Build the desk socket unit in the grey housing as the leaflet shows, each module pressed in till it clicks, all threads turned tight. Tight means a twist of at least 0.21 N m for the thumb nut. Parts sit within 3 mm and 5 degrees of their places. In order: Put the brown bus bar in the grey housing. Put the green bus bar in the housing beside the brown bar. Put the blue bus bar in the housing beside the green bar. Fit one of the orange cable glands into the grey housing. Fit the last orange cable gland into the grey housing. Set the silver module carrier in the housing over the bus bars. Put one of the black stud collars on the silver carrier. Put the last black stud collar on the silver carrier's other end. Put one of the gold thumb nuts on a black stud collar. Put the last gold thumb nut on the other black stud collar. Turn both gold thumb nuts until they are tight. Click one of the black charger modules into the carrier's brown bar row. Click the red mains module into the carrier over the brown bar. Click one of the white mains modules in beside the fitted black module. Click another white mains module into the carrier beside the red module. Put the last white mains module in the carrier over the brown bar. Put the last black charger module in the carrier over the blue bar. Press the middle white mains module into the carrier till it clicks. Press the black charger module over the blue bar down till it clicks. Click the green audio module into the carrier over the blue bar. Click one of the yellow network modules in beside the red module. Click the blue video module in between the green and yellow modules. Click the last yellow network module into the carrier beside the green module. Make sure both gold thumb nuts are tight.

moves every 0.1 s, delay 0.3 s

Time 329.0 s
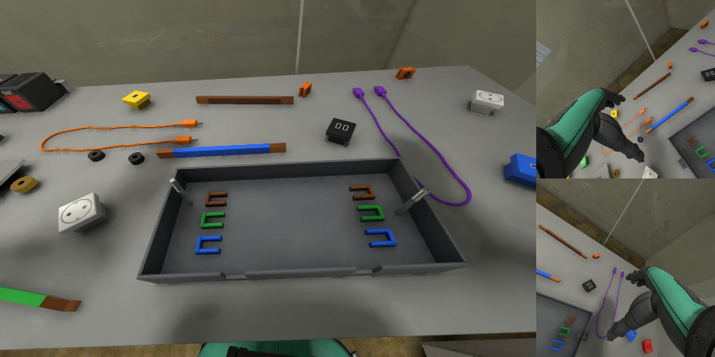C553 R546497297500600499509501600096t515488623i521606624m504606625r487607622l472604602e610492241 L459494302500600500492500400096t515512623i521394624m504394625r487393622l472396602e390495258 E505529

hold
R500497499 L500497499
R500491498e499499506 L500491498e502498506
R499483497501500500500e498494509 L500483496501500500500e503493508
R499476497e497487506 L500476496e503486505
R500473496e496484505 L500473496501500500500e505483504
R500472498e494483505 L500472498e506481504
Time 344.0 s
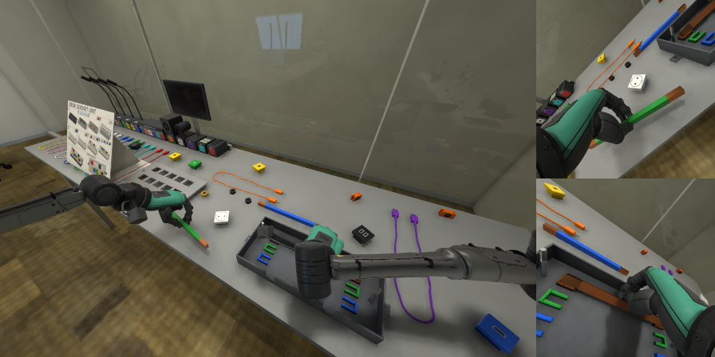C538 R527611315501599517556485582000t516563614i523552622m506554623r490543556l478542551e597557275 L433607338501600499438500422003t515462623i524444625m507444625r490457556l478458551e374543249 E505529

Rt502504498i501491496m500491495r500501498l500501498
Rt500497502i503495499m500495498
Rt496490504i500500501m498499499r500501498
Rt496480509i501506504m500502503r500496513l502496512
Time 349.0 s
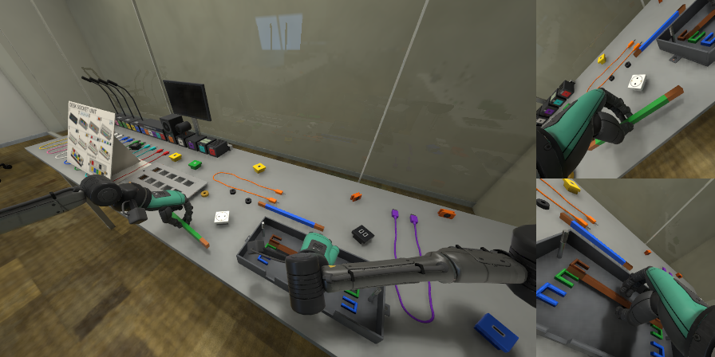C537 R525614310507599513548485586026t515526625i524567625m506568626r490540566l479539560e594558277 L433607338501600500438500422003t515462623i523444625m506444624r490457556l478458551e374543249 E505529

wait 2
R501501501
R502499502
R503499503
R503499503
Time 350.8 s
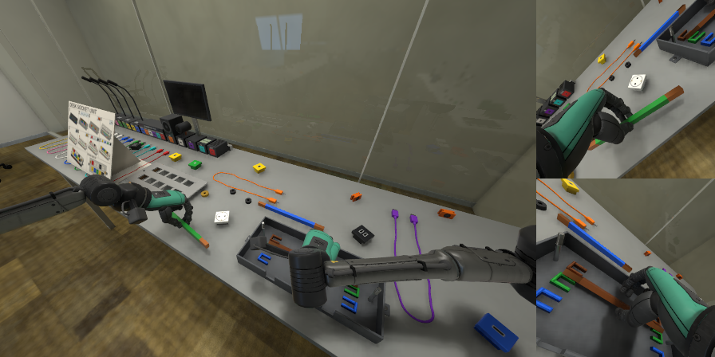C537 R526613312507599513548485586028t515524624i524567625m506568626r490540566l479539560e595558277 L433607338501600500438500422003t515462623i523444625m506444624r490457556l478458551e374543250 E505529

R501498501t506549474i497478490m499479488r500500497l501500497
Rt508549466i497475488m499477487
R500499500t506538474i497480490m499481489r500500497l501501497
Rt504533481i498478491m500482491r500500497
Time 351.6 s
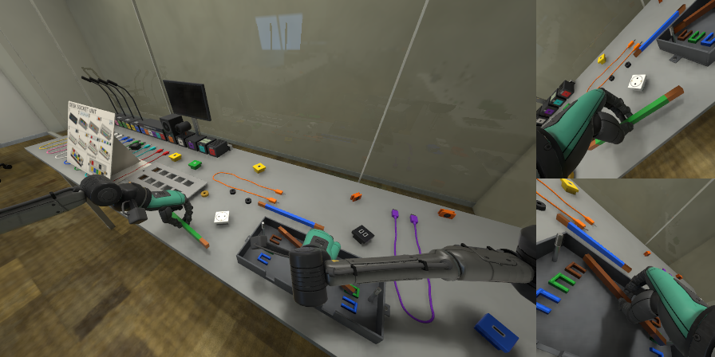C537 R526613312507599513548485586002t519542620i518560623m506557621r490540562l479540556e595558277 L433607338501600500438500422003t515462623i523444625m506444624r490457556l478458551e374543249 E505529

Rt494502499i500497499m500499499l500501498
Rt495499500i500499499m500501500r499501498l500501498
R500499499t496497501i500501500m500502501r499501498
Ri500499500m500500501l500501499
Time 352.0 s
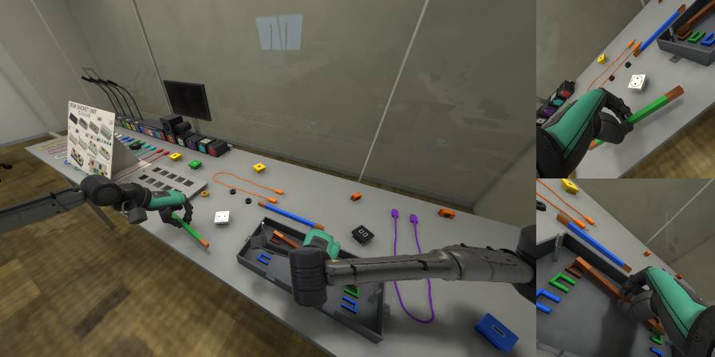C537 R526613312507599513548485586005t518539621i523560624m506558623r491540559l479540553e595558277 L433607338501600500438500422003t515462623i523444625m506444624r490457556l478458551e374543249 E505529

Ri500498500r500501500l500501500
Rt502500501i500499501r500501501l500500501
Rt502500501m500501501r500500502l501499502
Rr500499503l501499503
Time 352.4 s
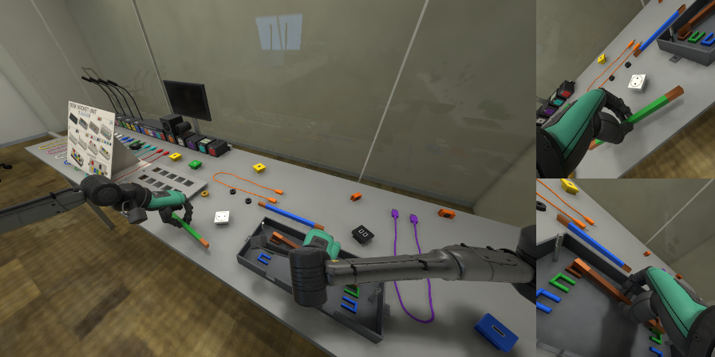C537 R526613312507599513548485586010t514536623i523561624m506559624r490542556l478541551e595558277 L433607338501600500438500422003t515462623i523444625m506444624r490457556l478458551e374543249 E505529

Rt502517494i499491497m500492497r500499503
Rt505538479i497479491m499481490
Rt509550462i495470484m498473483r500501499l500500499
Rt509549462i494471484r500501498l500501498
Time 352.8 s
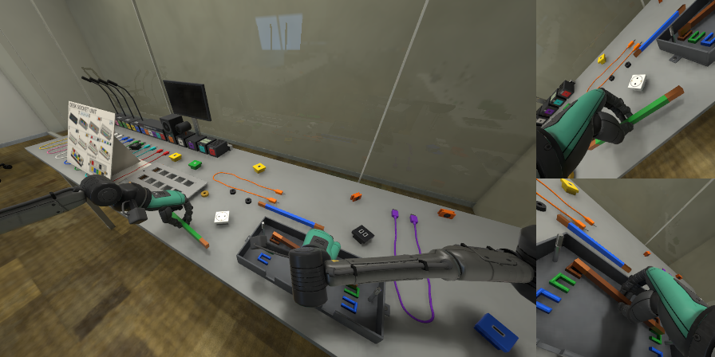C537 R526613312507599513548485586010t515535624i523561625m506559625r490542558l479541553e595558277 L433607338501600500438500422003t515462623i523444625m506444624r490457556l478458551e374543250 E505529

Ri493471484m499473483r500501497
Rl500501498
Ri494470483m498473482r500501498
hold
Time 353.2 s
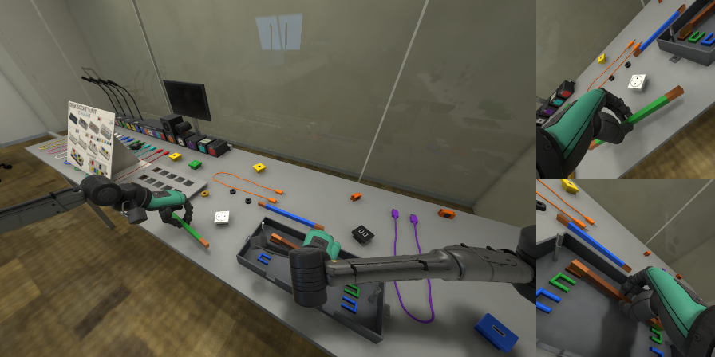C537 R526613312507599513548485586003t515540622i524558625m506557624r490542559l478541553e595558277 L433607338501600500438500422003t515462623i523444625m506444624r490457556l478458551e374543249 E505529

R500495499
R500489499e501493502
R500489500
R500493500 Lt509450464
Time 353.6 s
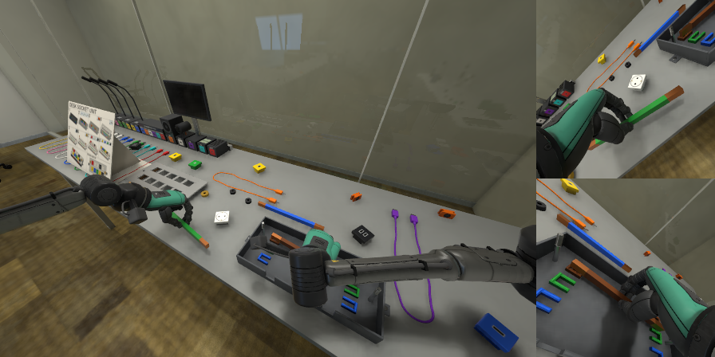C537 R526613312507599513548485586003t516540622i524558625m506557624r490543556l478542551e595558277 L433607338501600500438500422003t515462623i523444625m506444624r490457556l478458551e374543249 E505529

hold
hold
R502501502500498500500
R503503503500496500500
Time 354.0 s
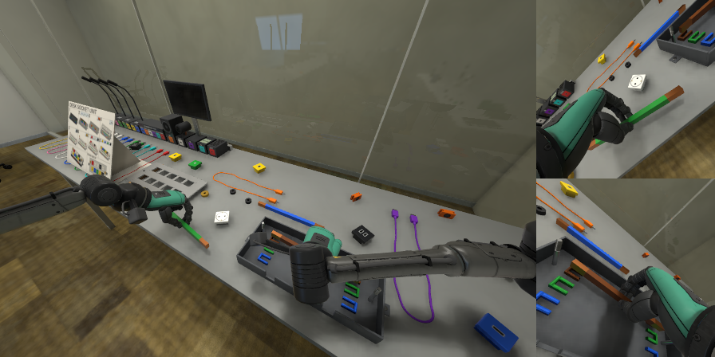C537 R526610312507599513548485586003t516540622i524558625m506557624r490543556l478542551e595556277 L433607338501600500438500422003t515462623i523444625m506444624r490457556l478458551e374543249 E505529

R505504504500495500500
R504504503500495500500
R503502502
hold
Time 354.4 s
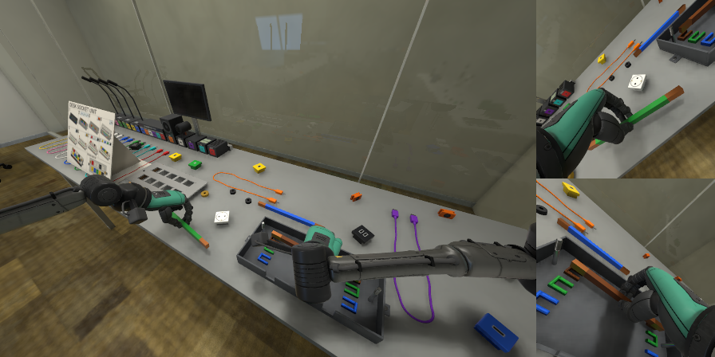C537 R526610313506599513546485588003t516540622i524558625m506557624r490543556l478542551e597555276 L433607338501600500438500422003t515462623i523444625m506444624r490457556l478458551e374543249 E505529

R500499500
hold
hold
hold
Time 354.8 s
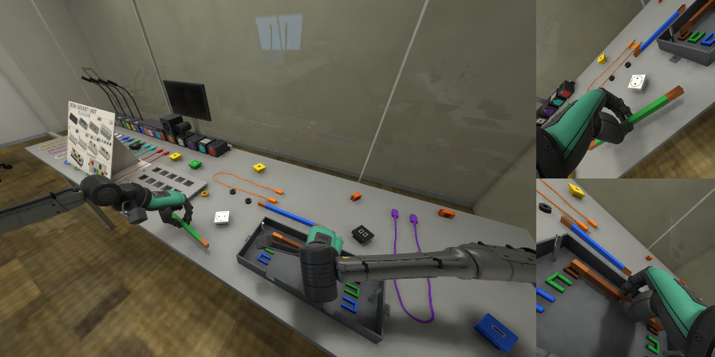C537 R528612314506599513542485590003t516540622i524558625m506557624r490543556l478542551e599555275 L433607338501600500438500422003t515462623i523444625m506444624r490457556l478458551e374543249 E505529

R500502499
R500504500499499501500
R500506500
R501505500t508547464m498472481
R500503499
hold
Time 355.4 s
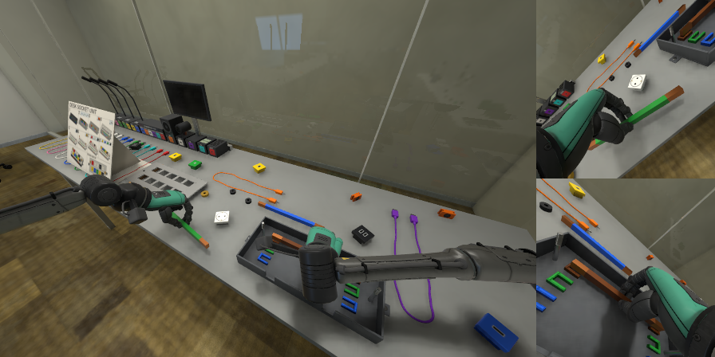C537 R527613314505599513542486590003t516540622i524558625m506557624r490543556l478542551e599555275 L433607338501600500438500422003t515462623i523444625m506444624r490457556l478458551e374543249 E505529

hold
hold
R500500500
R500502500
hold
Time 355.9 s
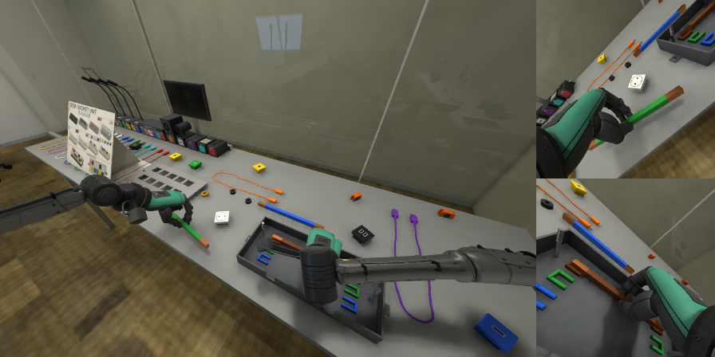C537 R527615314505599513541487590003t516540622i524558625m506557624r490543556l478542551e599556274 L433607338501600500438500422003t515462623i523444625m506444624r490457556l478458551e374543249 E505529

R500500499 Lt508451464
R500499499499500500500
hold
hold
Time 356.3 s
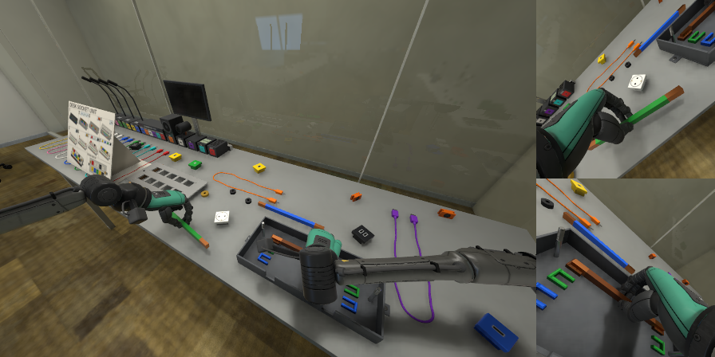C537 R527615314505599513541486590003t516540622i524558625m506557624r490543556l478542551e599556275 L433607338501600500438500422003t515462623i523444625m506444624r490457556l478458551e374543250 E505529

Rt506539476i495476488m499478486
Rt501515494i498492497m500492496
Rt500499500i500501500m500501500
Rt500499500i500501500
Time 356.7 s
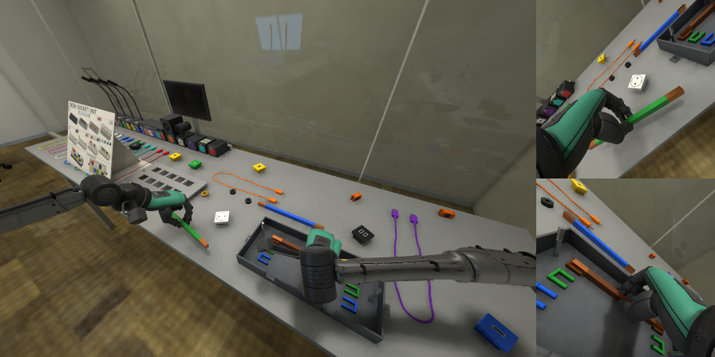C537 R527615314505599512541487590003t516540622i524558625m506557624r490543556l478542551e599556274 L433607338501600500438500422003t515462623i523444625m506444624r490457556l478458551e374543249 E505529

R500499500t500499500i500501500m500501500
Rt500498500i500501500m500502500 L501497500
R501498500t500496499i500503499m500504499 L504487499
R501495500 L511476496
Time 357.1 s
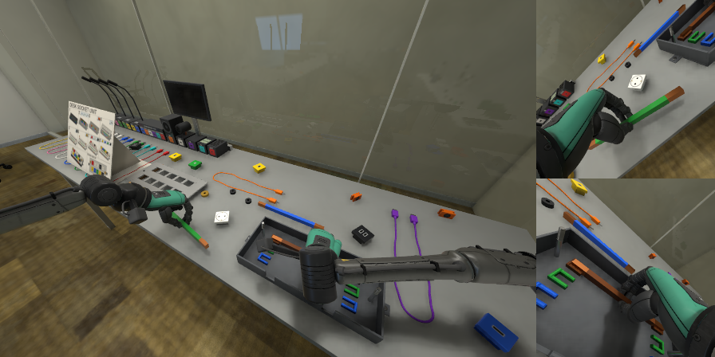C537 R527615314505599512541487590008t515537623i524561625m506559625r490543556l478542551e599556275 L433607338501600500438500422003t515462623i523444625m506444624r490457556l478458551e374543250 E505529

R501484501499500501500t500498500 L527474490501498500500
R502472502497500502500t500494501i500504500m500508500r500499502l500499501e505485501 L546479484501497499500
R505457503495500502500t500493502i500504501m500507501r500498504l500500503e510477499 L558488481501497499500
R510447505494499503500m500504501r500499503l500499504e515473494 L561495480501497499500
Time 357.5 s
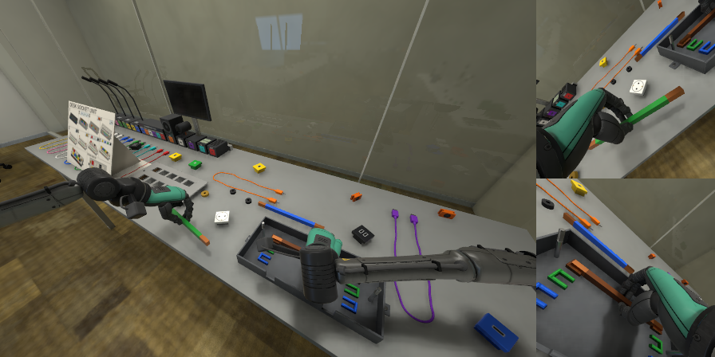C537 R527614314505599512541487590014t515534622i524564624m506561624r490543556l478542551e599556275 L436601337501600500438500422003t515462623i523445625m506444624r490457556l478458551e374542249 E505529

R520444509494497503500t500496501r500499507e522472485 L562500479501497499500
R531449513494495502500l501498504e528474477 L562503478501497498500
R542460518495493502500r500499505e533479466 L562502479501497498500
R551472521496491502500l501499503 L562503479501497499500
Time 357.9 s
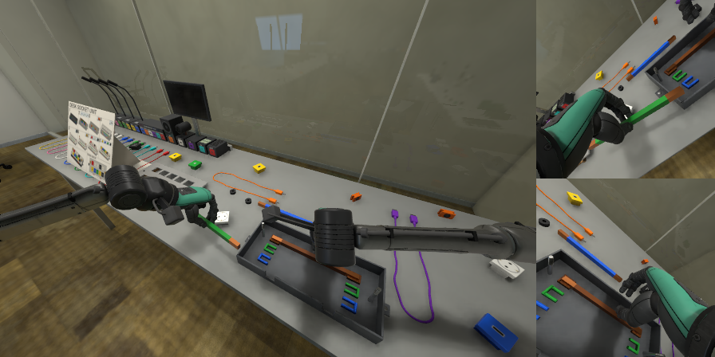C537 R530596315501600505541495591026t515527624i524568625m506568625r490541560l478541555e603548274 L459597329502600502442502419003t515462623i523444625m506444624r490457556l478458551e377546255 E505529

R557486523498490501500 L562502479502497499500t509451465i492532479
R559497523499490500500 L562503478502496499500
R559504523500490500500l500500501 L561503479501496499500e553529535
R558507523501490500500 L561505480501497499500e558524532
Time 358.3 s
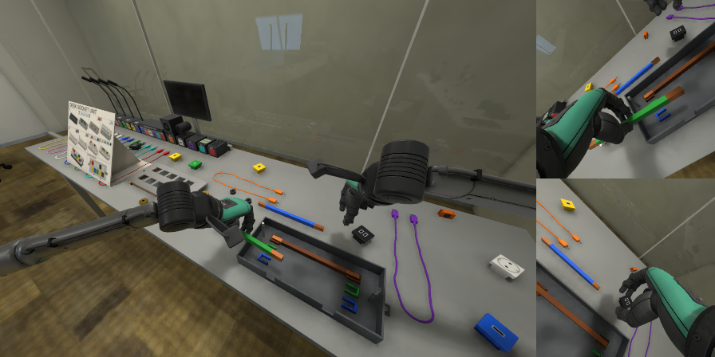C537 R548581323498600499530502595027t515526624i524568625m506568625r490540566l479539558e615539261 L485599321503600503445504416003t515462623i523445625m506444624r490457556l478458551e387559269 E505529

R556513522501491500500 L558510481502497499500e558522524
R550519519500492500500 L553515482e554521515
R534523513500494499500 L537520486501498499500e536517505
R518523506 L519522492
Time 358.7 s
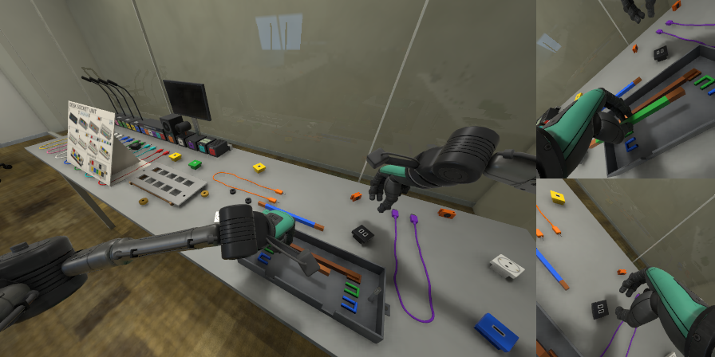C538 R572583333498600498517502599027t515526624i524568625m506568625r490540566l479539559e623539245 L510601313504600505450507414003t515462623i524445625m506444624r490457555l478458551e408571283 E505529

R505514502501499500500 L505514497
L500505500
hold
hold
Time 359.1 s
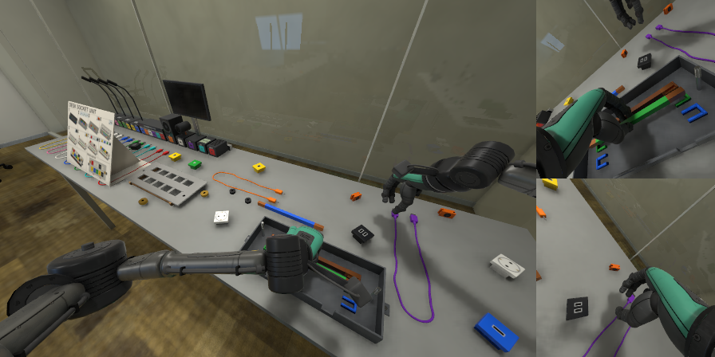C538 R584592337499600498510502599027t515526624i524568625m506568625r490540566l479539560e625540239 L523609308504600507452508413003t515462623i524445625m506444624r490457556l478458551e424578287 E505529

L501502501499499501500
L501505502497498502500
L501507501
L501508500499500501500
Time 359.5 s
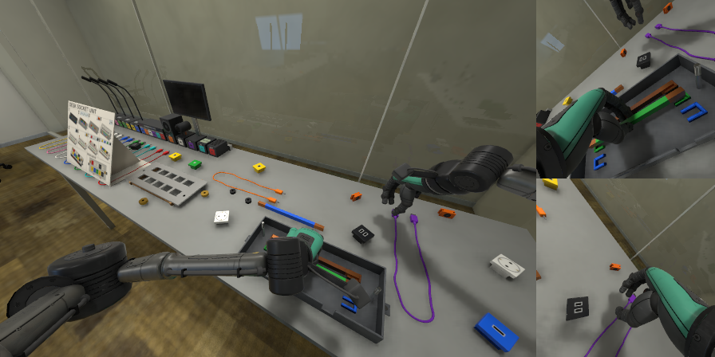C538 R584592337498600498510502600027t515526624i524568625m506568625r490540566l479539560e625540239 L523610308505600507452508413003t515462623i524445625m506444624r490457555l478458551e424579286 E505529

L500508499
L500507500
L500504500
L500502500
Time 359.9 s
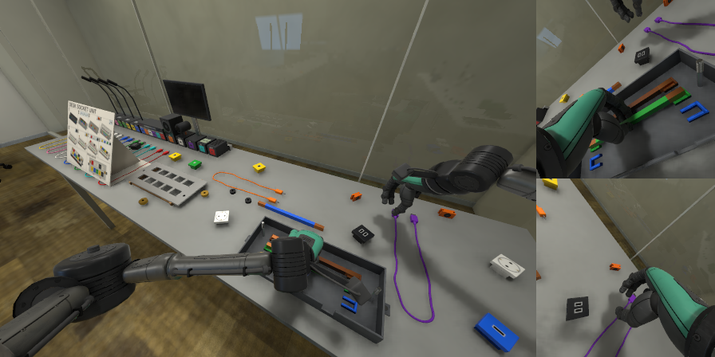C538 R584592337498600498510502599027t515526624i524568625m506568625r490540566l479539560e625540239 L524613309502600504453505412003t515462623i524445625m506444624r490457555l478458551e426579286 E505529

hold
hold
R513501503500502500500 Lt504471487i496517492m499515492
R529503506500504499500 L500500500t500499500i500501500m500501500
R547505510500506499500 Lt500501500i499499500m502499500
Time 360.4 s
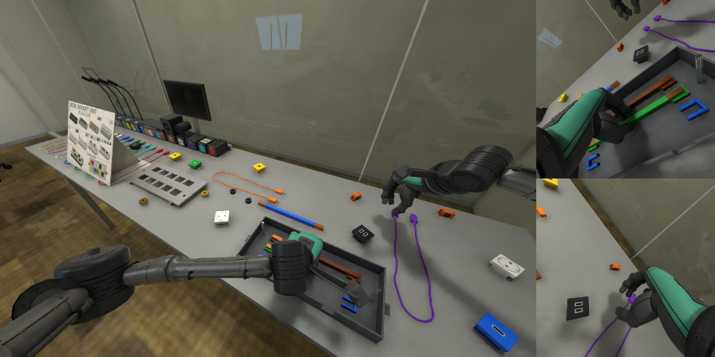C537 R584592337498600499510502600027t515526624i524568625m506568625r490540566l479539560e625540239 L524615309503600505453505412003t515462623i524445625m506445624r490457555l478458551e426580286 E505529

R557507512500508500500 Lt500500499i498498500m504498500
R563507514500509500500 Lt500500499i499498500m501498500
R565507514501509499500e500497501 Lt500501499i500498500m500497500
R566507514501509499500e499498505 L500499500t500505500i500494500m501492500r500501504l501502502
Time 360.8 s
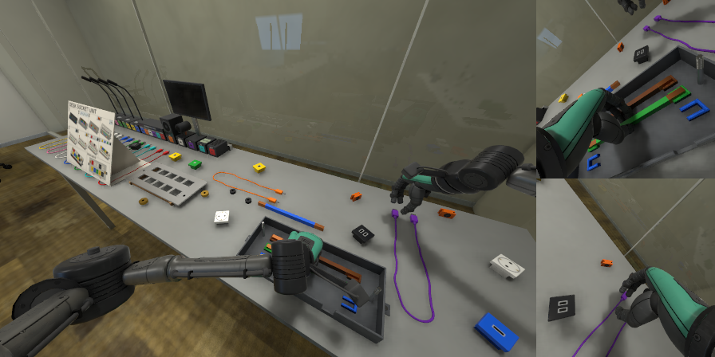C537 R594593340499600498515502599027t515526624i524568625m506568625r490540566l479539560e626540238 L523614309502600504453505412007t515465624i525444625m504444625r490457555l478458551e426580286 E505529

R566507514501510499500 L500495501m501491501r500501503l500501503
R563510513500509499500 L500483503499500501500t500503501i499496500m502490501r500502507l501502506
R559511513500508499500 L500471509498500502500t500502501i499497500m501492501r500501504l500501504e505486510
R544514510500506499500 L496465526497500502500m500499500e503479514
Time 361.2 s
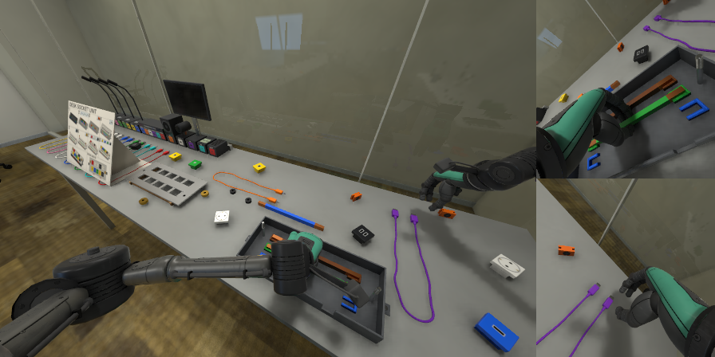C538 R621596345499600499527501596027t515526624i524568625m506568625r490540566l479539560e626540238 L523614309502600505453505412011t515467623i525440625m505442624r490457556l478458551e425580286 E505529

R527515506501504499500 L492467545497500502500i500499500m500502500r500500502l500500502
R512512502500502499500 L488480559498501501500m500503500
L488493566499501500500m500502500r500500502
R499500501 L487503568500501500500r500500502l500500501
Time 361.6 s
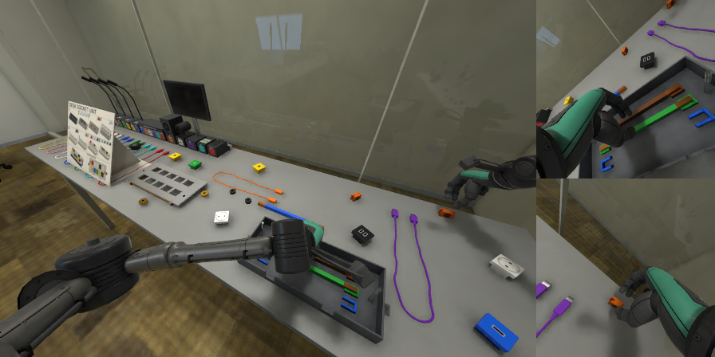C537 R644601351499600499538502593027t515526624i524568625m506568625r490540566l479539560e623542245 L523605313501600502453502412023t515471624i524435625m507432625r490459562l478460557e427576289 E505529

L488507564e503490506
L490513548
L494516531r500501501l501500501
L497513514
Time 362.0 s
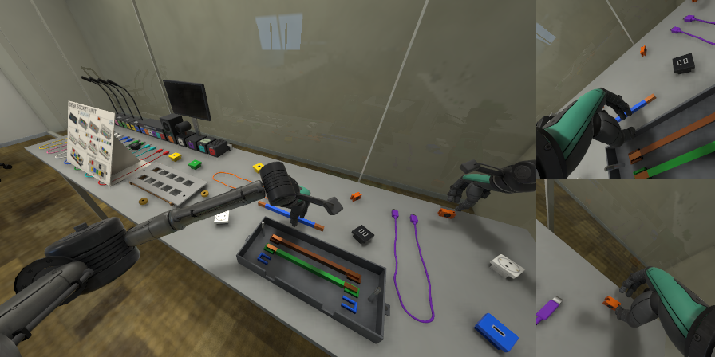C538 R647604351500600499539501592027t515526624i524568625m506568625r490540566l479539560e623543246 L518600339500600499452499412021t515471624i524435625m506435625r490459564l478460558e427570293 E505529

Ll501501501
L500501500
hold
R500501500 L500502499
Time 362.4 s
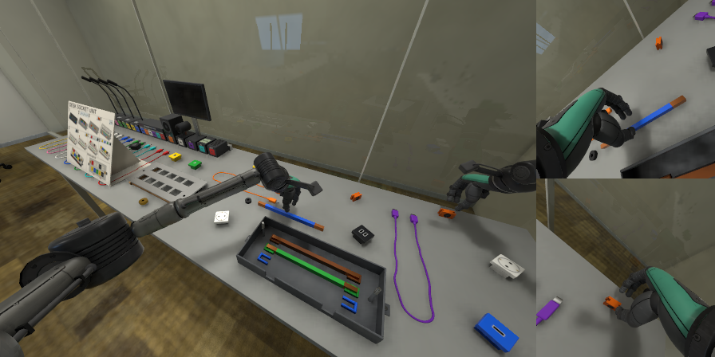C537 R647604351500600499539501592027t515526624i524568625m506568625r490540566l479539560e622543246 L515605353500600499452499412021t515471624i524435625m506435625r490460566l479460559e428568294 E505529

R499508500501501500500 L500510499499500500500
R498516500502501500500 L499518499
R499519499 L500520499
R500517500 L500517499
